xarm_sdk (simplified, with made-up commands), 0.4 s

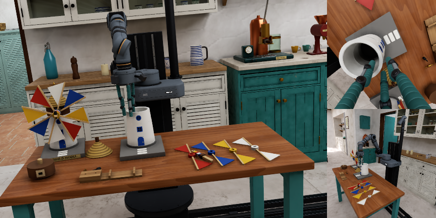R 487 -109 186, -1 1 -100, 97 24 0, 34. Base. Camera 2079 -60 583, -97 6 -24, 9 99 -9
arm.set_servo_cartesian([487.1, -109.5, 186.5, -179.8, -0.4, 104.1])
arm.set_gripper_position(228)
base.move(0.0, 0.0, 0.0)

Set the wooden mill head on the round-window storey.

arm.set_servo_cartesian([501.8, -145.5, 218.2, -180.2, 0.5, 100.4])
arm.set_gripper_position(328)
base.move(0.0, 0.2, 0.0)
